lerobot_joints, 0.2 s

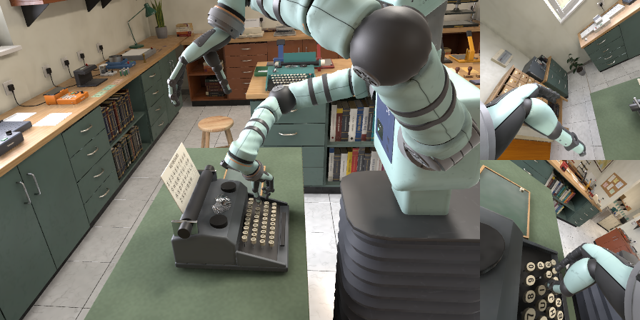R joints 76 27 -82 84 142 -135 -103, 398 -92 100, 5 5 -100, -68 -73 -7, 11, tips 13 23 104, 13 56 106, 6 37 63. L joints 138 72 -99 97 134 -115 115, 469 241 544, 0 0 -100, -87 -50 0, 81, tips 13 10 103, 18 -89 104, 3 -90 105. Torso joints 321. Base. Camera 306 888 746, 14 -88 -46, -99 -12 -7
{"right_j1.pos": 75.7, "right_j2.pos": 27.1, "right_j3.pos": -81.9, "right_j4.pos": 84.2, "right_j5.pos": 142.2, "right_j6.pos": -135.2, "right_j7.pos": -103.4, "right_grip.pos": 14, "right_thumb_x.pos": 12.6, "right_thumb_y.pos": 23.0, "right_thumb_z.pos": 104.3, "right_index_x.pos": 12.9, "right_index_y.pos": 56.3, "right_index_z.pos": 105.6, "right_middle_x.pos": 5.7, "right_middle_y.pos": 37.0, "right_middle_z.pos": 62.7, "left_j1.pos": 138.2, "left_j2.pos": 71.9, "left_j3.pos": -98.9, "left_j4.pos": 97.4, "left_j5.pos": 133.8, "left_j6.pos": -114.9, "left_j7.pos": 115.1, "left_grip.pos": 100, "left_thumb_x.pos": 12.7, "left_thumb_y.pos": 10.3, "left_thumb_z.pos": 103.3, "left_index_x.pos": 17.8, "left_index_y.pos": -89.0, "left_index_z.pos": 104.3, "left_middle_x.pos": 3.4, "left_middle_y.pos": -89.5, "left_middle_z.pos": 105.3, "t1.pos": 320.5, "forward.pos": 0.0, "left.pos": 0.0, "turn_left.pos": 0.0}

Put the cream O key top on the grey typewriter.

{"right_j1.pos": 74.6, "right_j2.pos": 32.8, "right_j3.pos": -81.2, "right_j4.pos": 84.4, "right_j5.pos": 144.8, "right_j6.pos": -131.3, "right_j7.pos": -100.1, "right_grip.pos": 14, "right_thumb_x.pos": 12.4, "right_thumb_y.pos": 22.8, "right_thumb_z.pos": 104.3, "right_index_x.pos": 13.0, "right_index_y.pos": 56.4, "right_index_z.pos": 105.6, "right_middle_x.pos": 5.6, "right_middle_y.pos": 37.1, "right_middle_z.pos": 62.8, "left_j1.pos": 138.1, "left_j2.pos": 71.7, "left_j3.pos": -98.9, "left_j4.pos": 97.3, "left_j5.pos": 133.8, "left_j6.pos": -114.9, "left_j7.pos": 115.1, "left_grip.pos": 100, "left_thumb_x.pos": 12.7, "left_thumb_y.pos": 10.3, "left_thumb_z.pos": 103.3, "left_index_x.pos": 17.8, "left_index_y.pos": -89.0, "left_index_z.pos": 104.3, "left_middle_x.pos": 3.4, "left_middle_y.pos": -89.5, "left_middle_z.pos": 105.3, "t1.pos": 320.5, "forward.pos": 0.1, "left.pos": 0.1, "turn_left.pos": 0.0}
